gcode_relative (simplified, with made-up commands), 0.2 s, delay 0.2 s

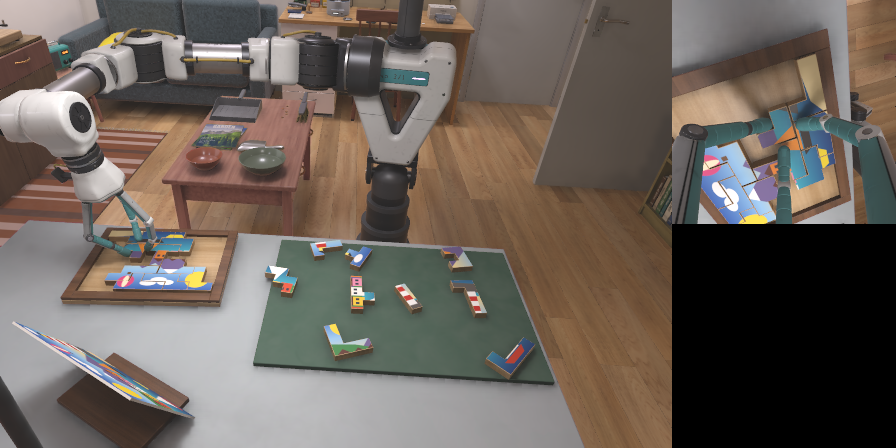R 480 -475 35, -19 12 -97, -79 56 22, 31, tips 0 -22 200, 19 11 199, -19 11 199. Base. Camera 1127 24 615, -81 -13 -58, -18 98 4

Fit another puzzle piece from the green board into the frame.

G91 G1 X-0.5 Y0.9 Z10.4 A0.0 B0.0 C0.0 S38.4
M100 (thumb) 0.0 -3.4 0.0
M100 (index) 3.6 2.2 0.4
M100 (middle) -3.9 2.6 0.3
